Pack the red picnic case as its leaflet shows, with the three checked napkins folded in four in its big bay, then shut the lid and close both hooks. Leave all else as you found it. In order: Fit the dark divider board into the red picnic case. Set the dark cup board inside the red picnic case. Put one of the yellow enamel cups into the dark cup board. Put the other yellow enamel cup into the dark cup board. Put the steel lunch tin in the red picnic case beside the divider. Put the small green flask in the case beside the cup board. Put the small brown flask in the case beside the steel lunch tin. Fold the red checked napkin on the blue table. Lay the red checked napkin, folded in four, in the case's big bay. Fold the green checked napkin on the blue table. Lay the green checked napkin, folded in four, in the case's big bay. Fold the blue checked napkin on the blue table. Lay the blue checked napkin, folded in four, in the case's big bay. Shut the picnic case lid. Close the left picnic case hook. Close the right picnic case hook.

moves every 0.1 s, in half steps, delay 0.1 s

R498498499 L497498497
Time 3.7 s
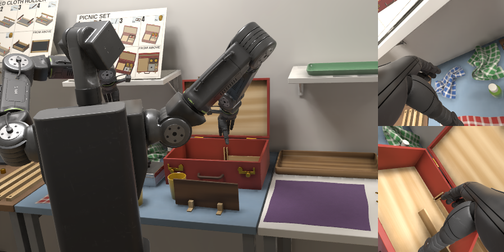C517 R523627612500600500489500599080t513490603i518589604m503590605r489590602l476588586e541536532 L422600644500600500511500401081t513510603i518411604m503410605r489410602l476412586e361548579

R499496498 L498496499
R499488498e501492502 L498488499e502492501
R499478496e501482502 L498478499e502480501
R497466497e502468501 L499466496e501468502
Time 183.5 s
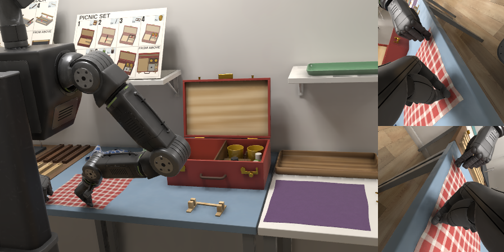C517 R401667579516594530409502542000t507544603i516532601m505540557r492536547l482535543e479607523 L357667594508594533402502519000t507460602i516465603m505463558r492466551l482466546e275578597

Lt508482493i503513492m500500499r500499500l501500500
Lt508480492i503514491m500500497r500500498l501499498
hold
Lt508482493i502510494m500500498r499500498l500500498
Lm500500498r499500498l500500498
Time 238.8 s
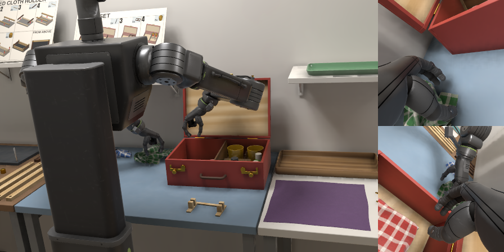C517 R495633646500600500404500528026t513520604i520559605m505559605r491534555l482532550e540579572 L451656665500600499415499448046t513490604i520432605m505432605r492466556l482467550e365590625

L504524520
hold
hold
hold
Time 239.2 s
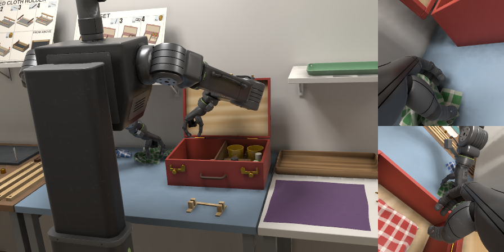C517 R495633646500600500404500528026t513520604i520559605m505559605r491534555l482532550e540579572 L452660668499600500417499444046t513490604i520432605m505432605r492466556l482467550e368591625

hold
L499500498
L499504498
L499510498
L499518498
L499524498
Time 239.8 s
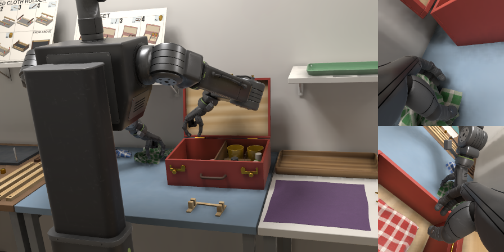C517 R495633646500600500404500528026t513520604i520559605m505559605r491534555l482532550e540579572 L452661668499600500417499444046t513490604i520432605m505432605r492466556l482467550e369592625

L500528500
L500526500
L499524498
L499520498
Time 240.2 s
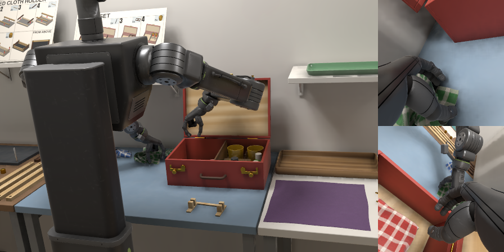C517 R495633646500600500404500528026t513520604i520559605m505559605r491534555l482532550e540579572 L452665668499600499417499444046t513490604i520432605m505432605r492466556l482467550e371593624

L498514499
hold
hold
hold
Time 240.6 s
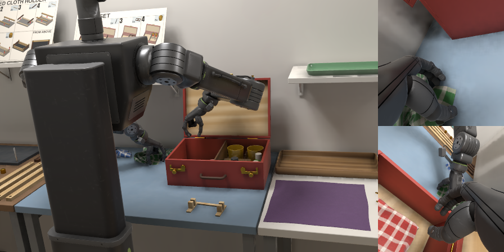C517 R495633646500600500404500528026t513520604i520559605m505559605r491534555l482532550e540579572 L452667668499600500417499444046t513490604i520431605m505432605r492466556l482467550e371594624

Lt500496500i500503500m500502500
Lt500494500i500505500m500504500
hold
L497502497500500500500t500496500i500505500m500504500
Lt500497500i500505500m500504500
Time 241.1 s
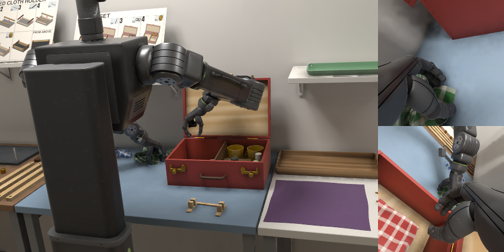C517 R495633646500600500404500528026t513520604i520559605m505559605r491534555l482532550e540579572 L452667668500600500417500444038t513485604i520434605m505435605r492466556l482467550e371594624

Lt500497500m500504500
Lt500497500i500505500m500504500
L499502498t500497500i499505500m500504500
Lt500496500m500504500
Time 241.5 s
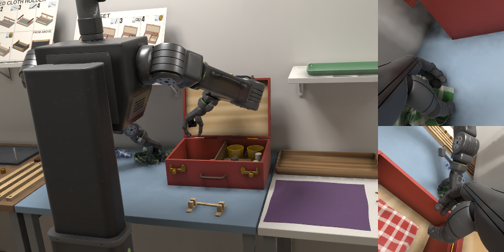C517 R495633646500600500404500528026t513520604i520559605m505559605r491534555l482532550e540579572 L452667668500600500417500444031t513483604i520438605m505440605r492466556l482467550e371594624

Lt500496500i500505500m500504500
Lt500496500i500505500m500504500
Lt500496500i500505500m500504500
Lt500496500i500506500m500504500
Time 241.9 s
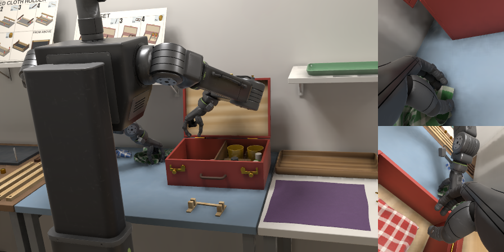C517 R495633646500600500404500528026t513520604i520559605m505559605r491534555l482532550e540579572 L452667668500600500417500444023t513478604i520442606m505445605r492466556l482467550e371594624

Lt500496500i500506500m500504500
Lt500496500i500507499m500504500
Lt500496500i499507499m500504500
Lt500496500i499506500m500504500
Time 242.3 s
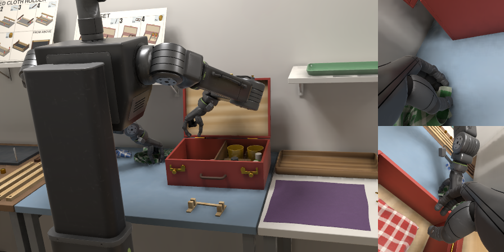C517 R495633646500600500404500528026t513520604i520559605m505559605r491534555l482532550e540579572 L452667668500600500417500444013t513474604i520448605m505450605r492466556l482467550e371594624

Lt500496500i500504500m500504500
Lt499495500i500505500m500504500
Lt499495500i500506500m500505500
Lt500494500i500505500m500505500
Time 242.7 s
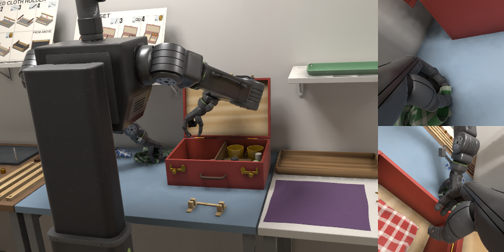C517 R495633646500600500404500528026t513520604i520559605m505559605r491534555l482532550e540579573 L452667668500600500417499444004t513471605i520454606m505455605r492466556l482467550e371594624

Lt500493499i500506499m500505500
Lt500493499i500506498m500505500
Lt500492499
Lt500492498i499502499m500503498
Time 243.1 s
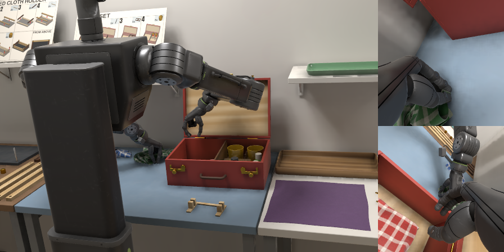C517 R495633646500600500404500528026t513520604i520559605m505559605r491534555l482532550e540579573 L452666668500600500417499444000t513469606i521460605m506458606r492466556l482467550e371594624

Lt501483494i497506498m499507496r500500498l500500498
Lt502476490i496510496m498511494l501500498
Lt502474488i496511495m498513493r500500497
Ll501500498
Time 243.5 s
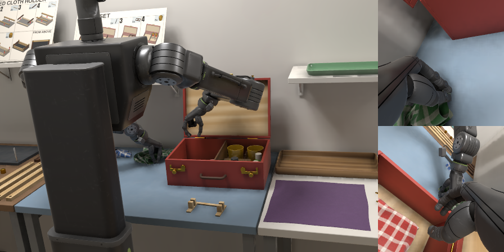C517 R495633646500600500404500528026t513520604i520559605m505559605r491534555l482532550e540579573 L452667668499600500417499444000t513468606i521462604m506458606r492466554l482467548e371594624

Lr500500498
Li498511495r500500498l500500498
Lt504474489r500500498l500500498
Lr500500498
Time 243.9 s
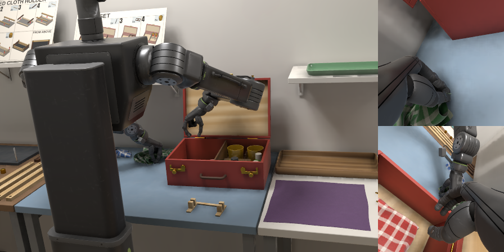C517 R495633646500600500404500528026t513520604i520559605m505559605r491534555l482532550e540579573 L452667668499600500417499444000t512468605i519461604m505459606r492467551l482467546e371594624

Lr500500498l500499498
Li496507496r500500498
Lr500499498
Ll500499499
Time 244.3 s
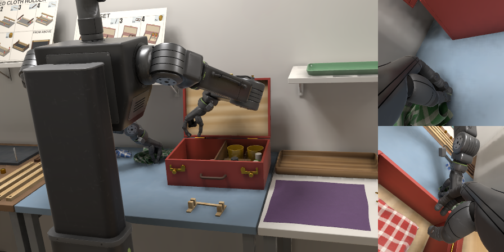C517 R495633646500600500404500528026t513520604i520559605m505559605r491534555l482532550e540579573 L452667668500600500417500444000t512467605i521462604m505459606r492466549l482466544e371594624

Rt500497500i500504500m500504500
R498498494t500491500i500509500m500509500 L497496497r500499499l500499499
R499498488t500490500i500510500m500510500 L494486493
R497496474m500507500 L490464488
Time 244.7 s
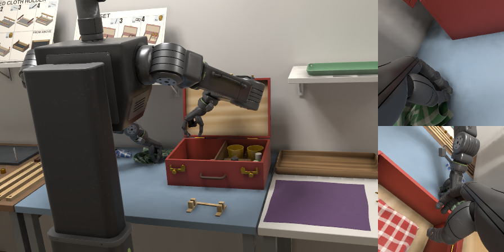C517 R495633646500600500404500528041t513513604i520567605m505566605r491534555l482532550e541579572 L452666668499600500417499444000t512467605i521462604m505458606r492465548l482465543e371594624

R495492460 L487442483r499499499
R495490445 L479426471500502500500e448472508
R495488437 L470418461500504500500e438466507
R494490433 L458424447500508500500r500499500
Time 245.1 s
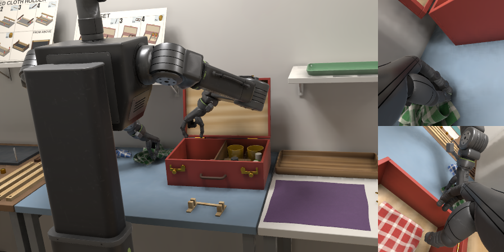C517 R495632639500600500404500528047t513509604i520570605m505569605r491534555l482532550e544578567 L449657665499600500417500445000t512467605i521462604m505458606r491464547l482465543e364591624

R491490432501502502500 L449432438500512500500
R487490433501504502500e528486451 L441442430500514500500
R483490432501508504500 L439446424499516498500
R477492434502510506500 L437446424499516498500
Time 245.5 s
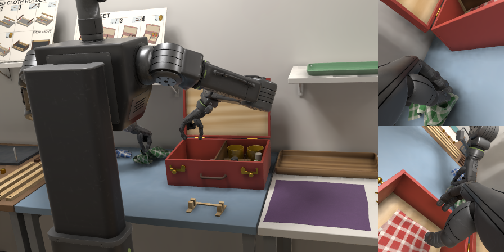C517 R493630629500600501405499530048t513509604i520570605m505570605r491534555l482532550e549577558 L441647655500600501413500450000t512467605i521462604m505458606r491464547l482465543e351585622

R471494435502514508500 L438444426499516498500
R466496437503518510500 L441436431499518498500
R463496442505520509500 L445428437499518498500
R459498445505522511500 L452418447501520496500
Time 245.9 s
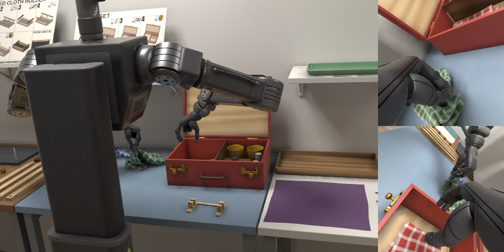C517 R488630620496600503408495538048t513509604i520570605m505570605r491534555l482532550e552576550 L432638644501600501409501458000t512467605i521462604m505458606r491464547l482465543e339579618

R456498448505524511500 L458410456501520496500
R453500451506524513500 L466402468502520493500
R451502453506524513500 L471398477502520491500
R451504458508524514500 L477394484502520491500
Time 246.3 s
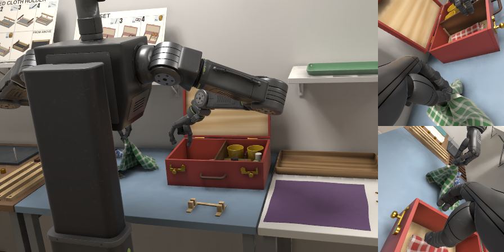C517 R481630612490599507414488549048t513509604i520570605m505570605r491534555l482532550e553576543 L426624639504600502406505467000t512467605i521462604m505458606r491464547l482465543e330569616

R449504460508524514500 L480392487502518491500
R448506465510524514500 L482392488502518491500
R446506470510524514500 L485392490501516489500
R445508474510524514500 L487392491501516489500
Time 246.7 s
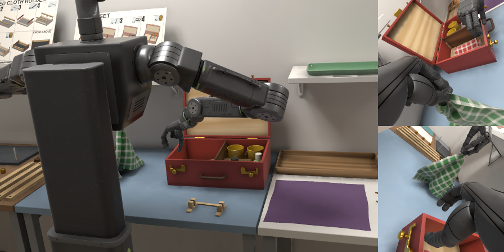C517 R473631607485598513422480559048t513509604i520570605m505570605r491534555l482532550e552580538 L424607637509600502403509476000t512467605i521462604m505458606r491464547l482465543e325561613

R442510479512522513500 L490390494503514489500
R443510481513522515500 L493390496503512489500
R442512485513522515500 L495392495503512489500
R446510486512520513500 L497400497501510489500
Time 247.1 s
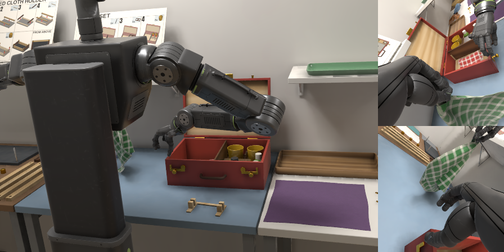C517 R464632605479596521431471567048t513509604i520570605m505570605r491534555l482532550e546589533 L423590637515599503403516483000t512467605i521462604m505458606r491464547l482465543e322555611

R451510489512518511500 L499410496501510489500
R464508489508514508500 L499430498
R473506493508510506500 L499450498500506494500
L499470498
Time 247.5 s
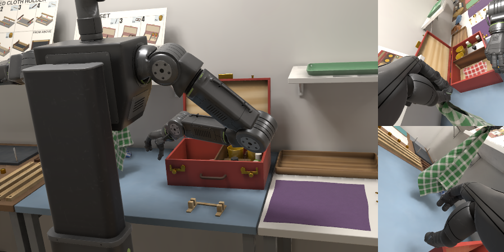C517 R458634604476593527439464570048t513509604i520570605m505570605r491534555l482532550e539597527 L422578637520598503403520487000t512467605i521462604m505458606r491464547l482465543e322552611

R493502496502504501500
hold
hold
hold
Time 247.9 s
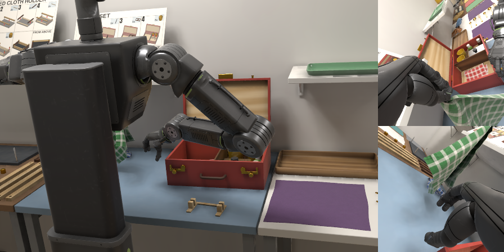C517 R457634603476593529440463571048t513509604i520570605m505570605r491534555l482532550e538598526 L422576637521598503403521488000t512467605i521462604m505458606r491464547l482465543e322551611

hold
hold
hold
L501500498
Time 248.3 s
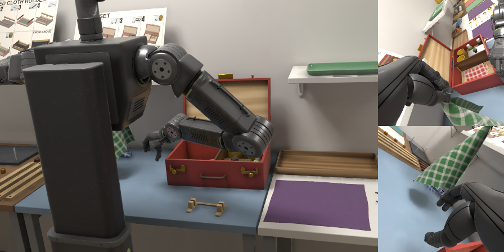C517 R457634603476593529440463571048t513509604i520570605m505570605r491534555l482532550e538599526 L422576637521598503403521488000t512467605i521462604m505458606r491464547l482465543e322551611

hold
hold
hold
hold
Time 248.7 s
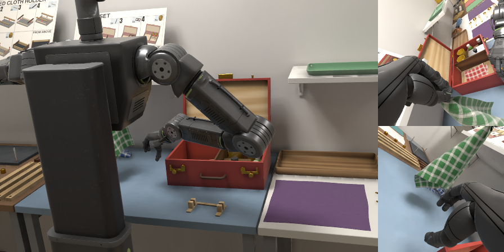C517 R457634603476593529440463571048t513509604i520570605m505570605r491534555l482532550e538598526 L422577637521598503403521488000t512467605i521462604m505458606r491464547l482465543e322551611

hold
hold
hold
hold
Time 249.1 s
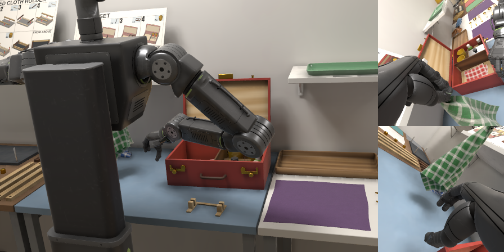C517 R457634603476593529440463571048t513509604i520570605m505570605r491534555l482532550e538598526 L422577637521598503403521488000t512467605i521462604m505458606r491464547l482465543e322551611

hold
hold
hold
hold
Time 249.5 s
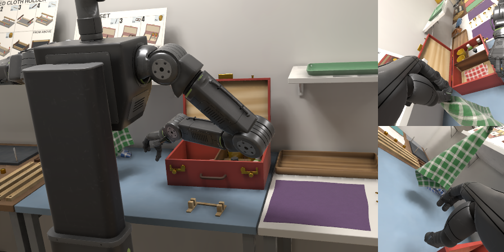C517 R457634603476593529440463571048t513509604i520570605m505570605r491534555l482532550e538598526 L422577637521598503403521488000t512467605i521462604m505458606r491464547l482465543e322551611

hold
hold
hold
hold
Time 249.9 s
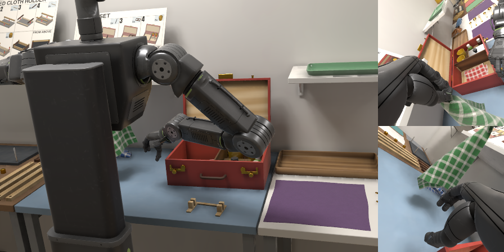C517 R457634603476593529440463571048t513509604i520570605m505570605r491534555l482532550e538598526 L422577637521598503403521488000t512467605i521462604m505458606r491464547l482465543e322551611

hold
hold
hold
hold
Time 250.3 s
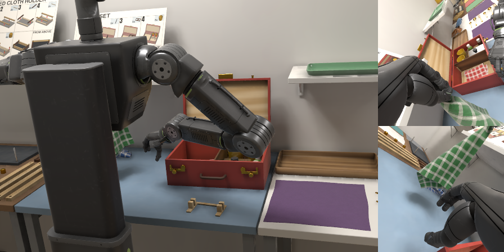C517 R457634603476593529440463571048t513509604i520570605m505570605r491534555l482532550e538598526 L422577637521598503403521488000t512467605i521462604m505458606r491464547l482465543e322551611

hold
hold
hold
hold
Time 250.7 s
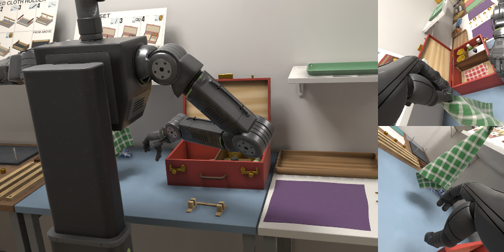C517 R457634603476593529440463571048t513509604i520570605m505570605r491534555l482532550e538598526 L422577637521598503403521488000t512467605i521462604m505458606r491464547l482465543e322551611

hold
hold
hold
hold
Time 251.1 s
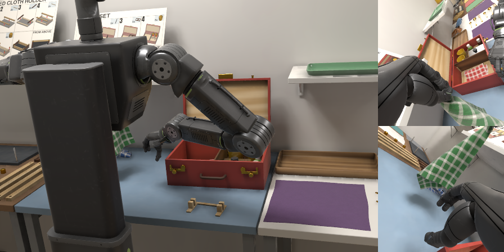C517 R457634603476593529440463571048t513509604i520570605m505570605r491534555l482532550e538598526 L422577637521598503403521488000t512467605i521462604m505458606r491464547l482465543e322551611

hold
hold
hold
hold
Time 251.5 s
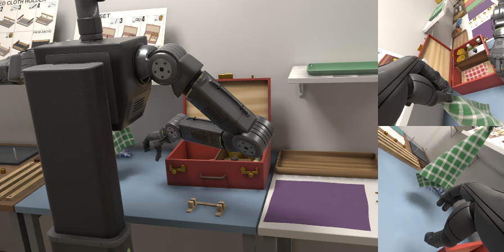C517 R457634603476593529440463571048t513509604i520570605m505570605r491534555l482532550e538598526 L422577637521598503403521488000t512467605i521462604m505458606r491464547l482465543e322551611

hold
hold
hold
hold
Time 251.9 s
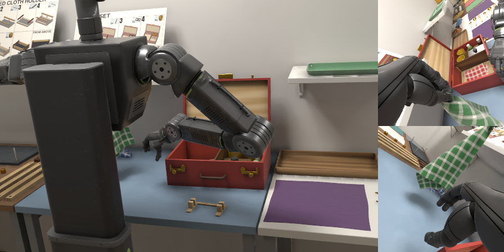C517 R457634603476593529440463571048t513509604i520570605m505570605r491534555l482532550e538598526 L422577637521598503403521488000t512467605i521462604m505458606r491464547l482465543e322551611

hold
hold
hold
hold
